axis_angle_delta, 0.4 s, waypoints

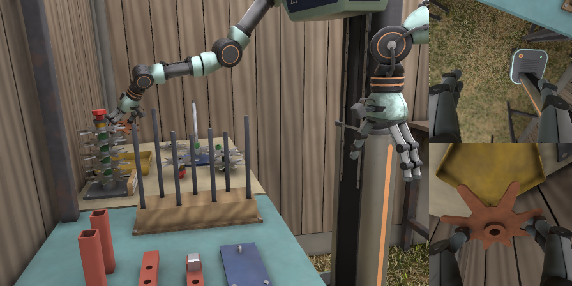R 663 -454 173, 41 -45 -80, 77 64 3, 84, tips 0 -54 145, 12 44 147, -12 52 146. L 204 362 187, 0 0 -100, 0 -100 0, 126, tips 0 75 145, 12 -74 147, -12 -74 147. Base. Camera 755 866 422, -33 -91 -25, -93 36 -5

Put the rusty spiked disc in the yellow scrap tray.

right position: 0.7 -0.3 -0.3; rotation: -0.56 -0.83 0.06 0.4; gripper: 7.0; thumb: 0.0 2.7 -0.2; index: 0.0 -1.7 -0.2; middle: 0.0 -2.5 -0.1
left position: -0.1 0.0 0.0
base: 0.0 -0.1 0.0
